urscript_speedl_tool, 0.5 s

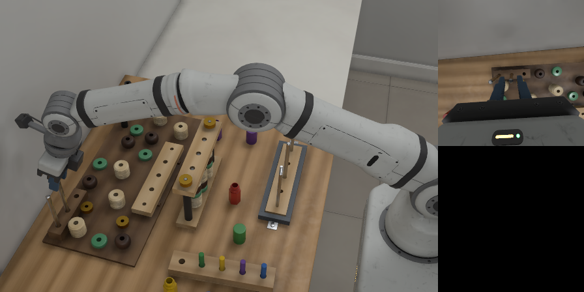R -362 935 793, -28 96 8, 27 0 96, 26. Base. Camera 1082, -1 72 69, 100 1 0

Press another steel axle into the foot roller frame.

speedl(in_tool([-0.011, 0.000, 0.036, 0.00, 0.00, 0.00]), a=5)
rq_move(195)
set_base([0.000, 0.000, 0.000])
